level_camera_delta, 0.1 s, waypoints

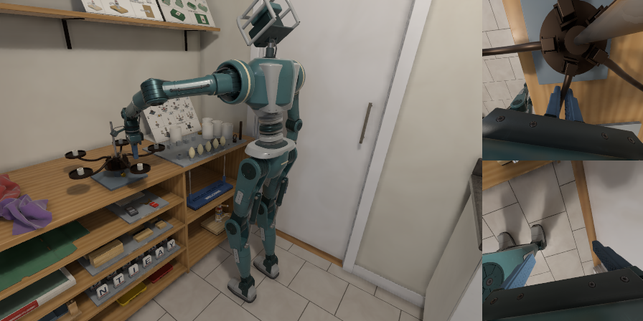R 312 939 1560, 0 100 0, 66 0 75, 110. L -494 521 1178, 0 100 0, -56 0 83, 10. Base. Camera 1421, 2 41 91, 100 -5 0

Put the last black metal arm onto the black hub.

R500500500501499500500 L500509500500499500490 B500500500
